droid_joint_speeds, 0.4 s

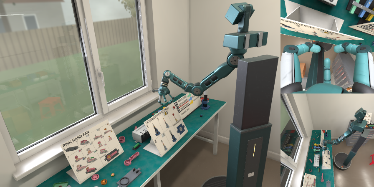R joints -52 40 83 29 -105 134, 355 413 1090, 1 -15 -99, 36 -92 15, 40, tips 0 -29 137, 24 14 136, -24 14 136. Torso joints 822. Base. Camera -1091 918 1803, 91 -18 -37, -23 -97 -10

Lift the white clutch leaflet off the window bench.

[-0.03, 0.14, -0.34, -0.04, 0.31, 0.14, 0.73, 0.000, 0.000, 0.000, 0.000, 0.000, 0.000, 0.000, 0.000, 0.000, 0.000, 0.000, 0.000, 0.002]
